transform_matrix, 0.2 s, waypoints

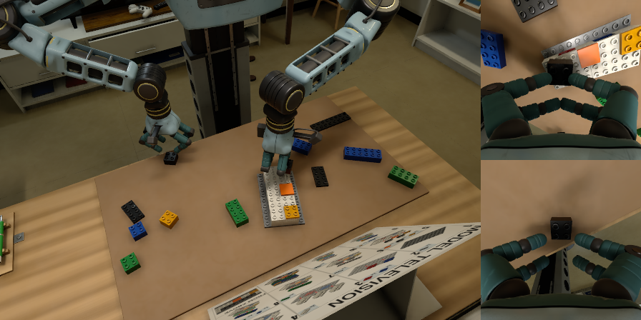R 231 -265 39, 0 0 -100, -49 -87 0, 33, tips 19 -25 109, 19 25 109, -19 25 109, -19 -25 109. L 435 -40 77, -2 1 -100, 77 -64 -2, 19, tips 19 17 110, 19 -19 111, -19 -7 104, -19 6 104. Base. Camera 879 -294 682, -62 22 -75, 39 92 -5
right matrix: 0.872 -0.490 0.003 0.231 -0.490 -0.872 0.001 -0.265 0.002 -0.002 -1.000 0.039; gripper: 0.033; thumb: 0.019 -0.025 0.109; index: 0.019 0.025 0.109; middle: -0.019 0.025 0.109; ring: -0.019 -0.025 0.109
left matrix: 0.641 0.767 -0.015 0.435 0.767 -0.641 0.009 -0.040 -0.003 -0.018 -1.000 0.077; gripper: 0.019; thumb: 0.019 0.017 0.110; index: 0.019 -0.019 0.111; middle: -0.019 -0.007 0.104; ring: -0.019 0.006 0.104
base: 0.000 0.000 0.000

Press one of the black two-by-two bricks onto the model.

right matrix: 0.868 -0.497 0.002 0.227 -0.497 -0.868 0.002 -0.269 0.000 -0.003 -1.000 0.036
left matrix: 0.405 0.914 0.000 0.488 0.914 -0.405 0.000 -0.086 0.000 0.000 -1.000 0.078; gripper: 0.005; thumb: 0.019 0.008 0.104; index: 0.019 -0.003 0.100; middle: -0.019 -0.005 0.102; ring: -0.019 0.004 0.103
